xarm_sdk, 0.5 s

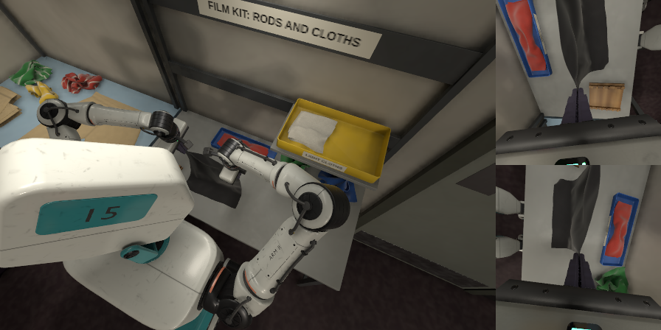R 419 -45 191, 21 8 -97, 98 -1 21, 2. L 425 212 192, 22 14 -97, -98 1 -22, 2. Base. Camera 77 -259 973, 44 22 -87, 43 -90 -1
right.set_servo_cartesian([419.0, -44.8, 190.6, 167.9, -4.7, 90.5])
right.set_gripper_position(13)
left.set_servo_cartesian([424.7, 211.6, 191.8, -167.3, 7.9, -89.0])
left.set_gripper_position(13)
base.move(0.0, 0.0, 0.0)

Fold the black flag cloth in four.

right.set_servo_cartesian([446.4, -44.1, 157.3, 163.7, -4.9, 90.8])
right.set_gripper_position(1)
left.set_servo_cartesian([452.1, 211.2, 158.2, -163.5, 7.7, -88.5])
left.set_gripper_position(0)
base.move(-0.1, 0.0, 0.0)
